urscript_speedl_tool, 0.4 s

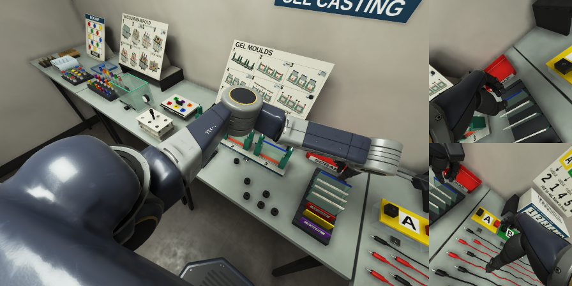R 538 411 40, 0 100 0, 60 0 80, 96, tips 15 -12 123, 21 106 124, 4 106 125, -13 107 122, -28 104 102. L 418 491 293, 0 100 0, -61 1 -79, 14, tips 15 -32 124, 23 -61 125, 6 -61 125, -10 -41 66, -21 -39 59. Base. Head 37 49. Camera 614, 0 75 66, 100 0 0

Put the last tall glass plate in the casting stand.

speedl(in_tool([0.000, 0.000, 0.000, 0.00, 0.00, 0.00]), a=5) # right
rq_move(0) # right
set_thumb([0.000, 0.000, 0.000]) # right
set_index([0.000, 0.000, 0.000]) # right
set_middle([0.000, 0.000, 0.000]) # right
set_ring([0.000, 0.000, 0.000]) # right
set_little([0.000, 0.000, 0.000]) # right
speedl(in_tool([-0.003, -0.008, 0.039, -0.02, -0.02, 0.00]), a=5) # left
rq_move(219) # left
set_thumb([0.000, 0.000, 0.000]) # left
set_index([0.000, 0.000, 0.000]) # left
set_middle([0.000, 0.000, 0.000]) # left
set_ring([0.000, 0.000, 0.000]) # left
set_little([0.000, 0.000, 0.000]) # left
set_base([0.000, 0.000, 0.000])
set_head([0.00, 0.00])
